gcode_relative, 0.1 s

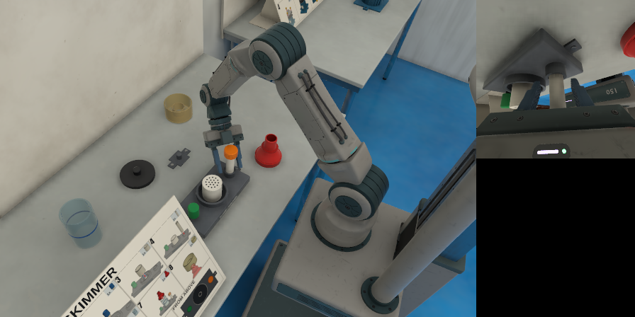R 422 -52 824, -48 46 -75, -69 -72 0, 54. Base. Camera 136 618 1739, 23 -60 -77, -90 -42 6

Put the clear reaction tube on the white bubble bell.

G91 G1 X6.5 Y-6.2 Z11.9
